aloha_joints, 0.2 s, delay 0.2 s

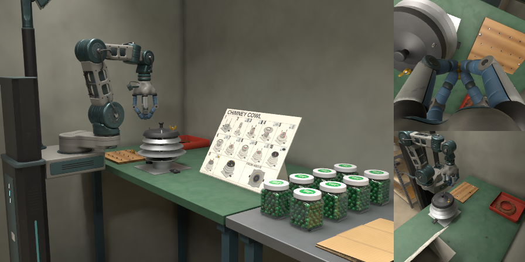R joints 61 -73 -22 123 -2 78 -47, 360 -91 227, 0 1 -100, 47 88 1, 9, tips 0 -15 157, 13 0 157, 0 14 157, -15 0 157. Torso joints 582. Base. Camera -610 -1707 437, 61 78 -15, 78 -62 -1
[1.060, -1.277, -0.376, 2.147, -0.042, 1.369, -0.827, 0.06, 0.000, -0.015, 0.157, 0.013, 0.000, 0.157, 0.000, 0.014, 0.157, -0.015, 0.000, 0.157, 0.582, 0.000, 0.000, 0.000]

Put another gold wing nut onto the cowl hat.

[1.224, -1.233, -0.353, 2.189, -0.014, 1.311, -1.478, 0.00, 0.000, -0.010, 0.155, 0.006, 0.000, 0.153, 0.000, 0.006, 0.153, -0.009, 0.000, 0.154, 0.582, 0.000, 0.000, 0.000]
